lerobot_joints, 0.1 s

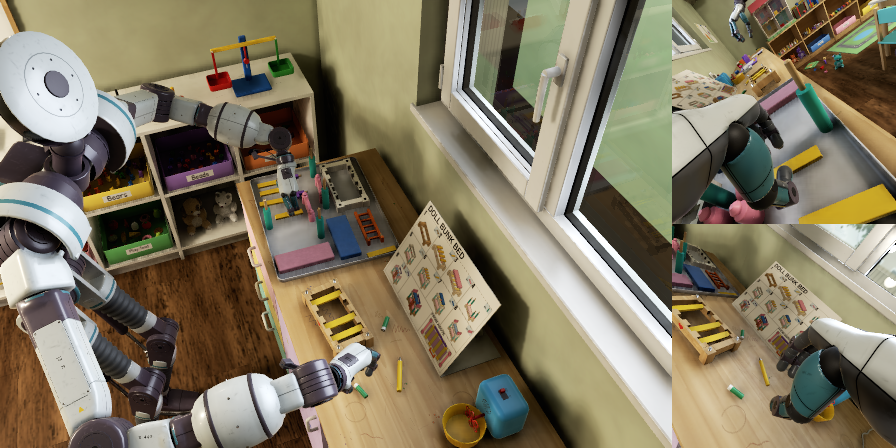R joints 62 52 -39 89 87 -57 -35, 779 -301 208, 11 14 -98, 61 77 18, 40, tips 22 27 153, 34 88 154, 9 88 154. L joints 12 64 -10 94 111 -59 -83, 507 464 29, 6 -16 -98, -34 93 -17, 18, tips 24 -30 133, 26 -82 135, 9 -54 92. Torso joints 496. Base. Camera 843 -1106 1564, -8 70 -71, 100 6 -5
{"right_j1.pos": 61.9, "right_j2.pos": 51.5, "right_j3.pos": -38.8, "right_j4.pos": 88.9, "right_j5.pos": 87.1, "right_j6.pos": -57.0, "right_j7.pos": -35.2, "right_grip.pos": 34, "right_thumb_x.pos": 21.5, "right_thumb_y.pos": 27.3, "right_thumb_z.pos": 153.5, "right_index_x.pos": 33.8, "right_index_y.pos": 87.9, "right_index_z.pos": 154.3, "right_middle_x.pos": 9.0, "right_middle_y.pos": 88.3, "right_middle_z.pos": 154.4, "left_j1.pos": 11.7, "left_j2.pos": 64.1, "left_j3.pos": -9.7, "left_j4.pos": 93.5, "left_j5.pos": 111.3, "left_j6.pos": -58.9, "left_j7.pos": -83.3, "left_grip.pos": 15, "left_thumb_x.pos": 23.8, "left_thumb_y.pos": -29.8, "left_thumb_z.pos": 133.0, "left_index_x.pos": 25.8, "left_index_y.pos": -81.5, "left_index_z.pos": 134.8, "left_middle_x.pos": 8.6, "left_middle_y.pos": -54.0, "left_middle_z.pos": 92.2, "t1.pos": 496.2, "forward.pos": 0.0, "left.pos": 0.0, "turn_left.pos": 0.0}

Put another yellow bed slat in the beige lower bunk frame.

{"right_j1.pos": 61.8, "right_j2.pos": 51.5, "right_j3.pos": -38.9, "right_j4.pos": 88.8, "right_j5.pos": 87.1, "right_j6.pos": -57.0, "right_j7.pos": -35.3, "right_grip.pos": 34, "right_thumb_x.pos": 21.3, "right_thumb_y.pos": 27.5, "right_thumb_z.pos": 153.5, "right_index_x.pos": 33.7, "right_index_y.pos": 88.0, "right_index_z.pos": 154.2, "right_middle_x.pos": 8.8, "right_middle_y.pos": 88.0, "right_middle_z.pos": 154.5, "left_j1.pos": 12.0, "left_j2.pos": 62.8, "left_j3.pos": -10.4, "left_j4.pos": 92.1, "left_j5.pos": 110.4, "left_j6.pos": -58.9, "left_j7.pos": -83.8, "left_grip.pos": 13, "left_thumb_x.pos": 23.8, "left_thumb_y.pos": -30.8, "left_thumb_z.pos": 133.0, "left_index_x.pos": 25.8, "left_index_y.pos": -80.5, "left_index_z.pos": 134.8, "left_middle_x.pos": 8.6, "left_middle_y.pos": -54.0, "left_middle_z.pos": 93.5, "t1.pos": 496.7, "forward.pos": 0.1, "left.pos": 0.1, "turn_left.pos": 0.0}
